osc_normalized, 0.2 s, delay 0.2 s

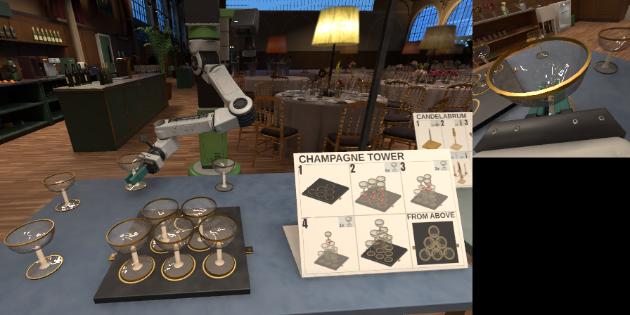R 754 -262 89, 81 -48 -34, -51 -86 0, 16. Base. Camera 1528 78 487, -92 5 -38, 6 100 -1

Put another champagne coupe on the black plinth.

[0.133, 0.272, 0.002, 0.011, -0.005, 0.156, 0.99, 0.000, 0.000, 0.000]
